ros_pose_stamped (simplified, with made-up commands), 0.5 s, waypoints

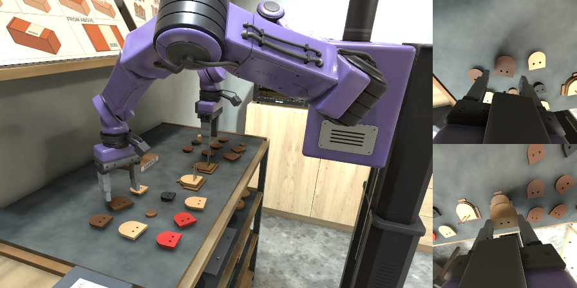R 420 -46 120, -1 -1 -100, -2 -100 1, 55. L 536 267 66, 0 -1 -100, -46 -89 1, 66. Base. Camera 120 809 443, 29 -89 -36, -95 -32 4
right_pose: {position: {x: 0.4205, y: -0.0462, z: 0.1204}, orientation: {x: 1.000, y: -0.008, z: -0.005, w: 0.005}}
right_gripper: {position: 0.0550}
left_pose: {position: {x: 0.5361, y: 0.2668, z: 0.0662}, orientation: {x: 0.972, y: -0.236, z: -0.001, w: 0.004}}
left_gripper: {position: 0.0660}
base: {forward: 0.0000, left: 0.0000, turn_left: 0.000}

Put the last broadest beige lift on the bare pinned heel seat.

right_pose: {position: {x: 0.4164, y: -0.0351, z: 0.0876}, orientation: {x: 1.000, y: -0.002, z: 0.001, w: -0.001}}
right_gripper: {position: 0.0519}
left_pose: {position: {x: 0.5378, y: 0.2674, z: 0.0524}, orientation: {x: 0.972, y: -0.237, z: 0.000, w: 0.000}}
